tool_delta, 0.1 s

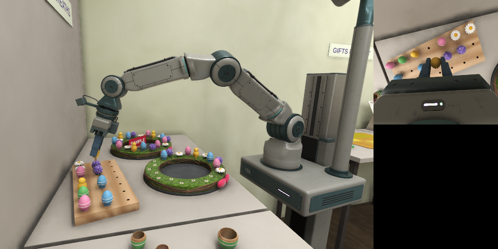R -298 232 681, -31 95 -5, -16 0 99, 24. Base. Camera 358, 1 19 98, 100 -3 0

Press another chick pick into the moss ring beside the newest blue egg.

R470522490494499519488
